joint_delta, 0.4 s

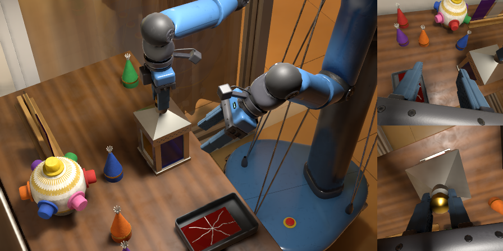R joints -38 44 67 0 -111 33, 548 144 223, 1 0 -100, -8 100 0, 29. L joints 30 0 133 28 -96 151, 488 331 272, 69 -14 -71, -20 -98 0, 58. Torso joints 778. Base. Camera 760 1115 1233, -19 -64 -75, -96 28 0

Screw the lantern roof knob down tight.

R499502497499498970471 L501500500501500499500 B500500500
